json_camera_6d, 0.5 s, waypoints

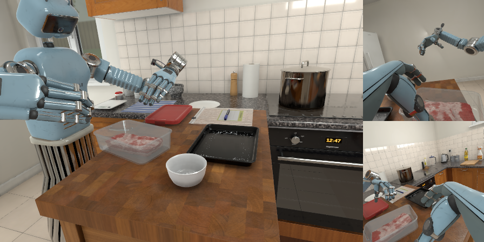R -268 -25 456, -14 37 92, 97 -14 21, 108, tips 16 23 126, 25 155 127, 7 155 127, -11 156 122, -28 156 103. L -123 -80 808, -45 89 12, 5 -11 99, 108, tips 16 -23 127, 25 -155 128, 7 -155 127, -12 -156 123, -28 -156 103. Camera 339, -6 -94 -33
{"right": {"position": [-0.268, -0.025, 0.456], "rotation": [-0.210, -0.917, 0.339, 0.967, -0.144, 0.211], "gripper": 0.108, "thumb": [0.016, 0.023, 0.126], "index": [0.025, 0.155, 0.127], "middle": [0.007, 0.155, 0.127], "ring": [-0.011, 0.156, 0.122], "little": [-0.028, 0.156, 0.103]}, "left": {"position": [-0.123, -0.080, 0.808], "rotation": [-0.892, -0.451, -0.003, 0.050, -0.106, 0.993], "gripper": 0.108, "thumb": [0.016, -0.023, 0.127], "index": [0.025, -0.155, 0.128], "middle": [0.007, -0.155, 0.127], "ring": [-0.012, -0.156, 0.123], "little": [-0.028, -0.156, 0.103]}}

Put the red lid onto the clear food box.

{"right": {"position": [-0.267, -0.025, 0.456], "rotation": [-0.210, -0.917, 0.340, 0.967, -0.143, 0.211], "gripper": 0.108, "thumb": [0.016, 0.023, 0.126], "index": [0.025, 0.155, 0.127], "middle": [0.007, 0.155, 0.127], "ring": [-0.011, 0.156, 0.122], "little": [-0.028, 0.156, 0.103]}, "left": {"position": [-0.063, -0.118, 0.916], "rotation": [-0.748, -0.448, -0.490, -0.520, -0.063, 0.852], "gripper": 0.108, "thumb": [0.016, -0.022, 0.126], "index": [0.025, -0.156, 0.128], "middle": [0.007, -0.155, 0.127], "ring": [-0.012, -0.156, 0.123], "little": [-0.028, -0.156, 0.103]}}
